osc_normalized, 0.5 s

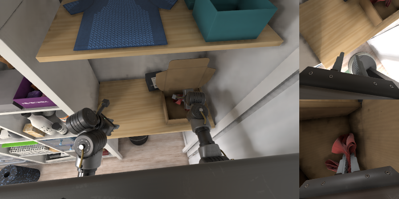R 588 -270 78, 54 -5 -84, 84 2 54, 10. L 414 135 189, 29 -31 -91, -73 -69 0, 32. Base. Head -6 57. Camera 140 -8 824, 53 -5 -85, -10 -99 0

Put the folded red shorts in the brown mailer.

[-0.050, 0.096, -0.053, 0.008, 0.049, 0.030, 0.89, 0.000, 0.000, 0.000, 0.000, 0.000, 0.000, 0.43, 0.000, 0.000, 0.000, 0.000, 0.000]
